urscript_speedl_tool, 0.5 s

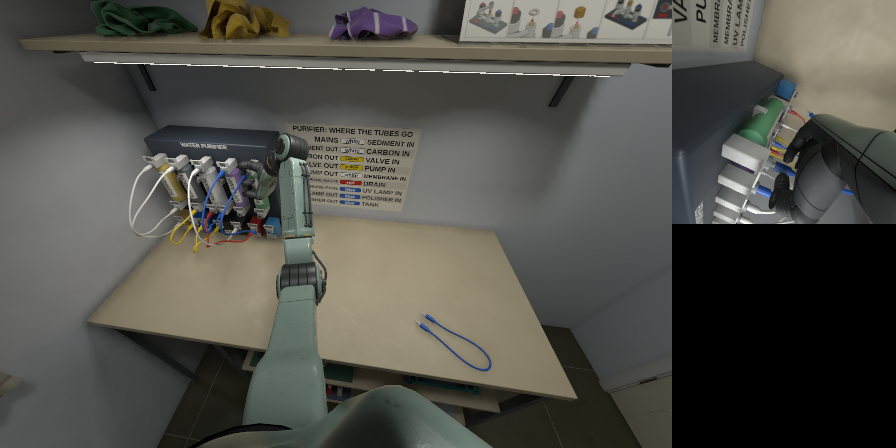R -312 414 669, -93 8 36, 7 100 -6, 9, tips 23 36 128, 24 77 131, 8 53 89, -14 48 80. Base. Head -54 43. Camera 756, 0 68 73, 100 0 0

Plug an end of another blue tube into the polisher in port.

speedl(in_tool([-0.002, 0.001, 0.005, 0.01, 0.07, 0.02]), a=5)
rq_move(240)
set_thumb([-0.001, 0.005, 0.000])
set_index([0.000, -0.008, 0.000])
set_middle([0.000, 0.000, 0.000])
set_ring([0.000, 0.000, 0.000])
set_base([0.000, 0.000, 0.000])
set_head([0.00, 0.00])
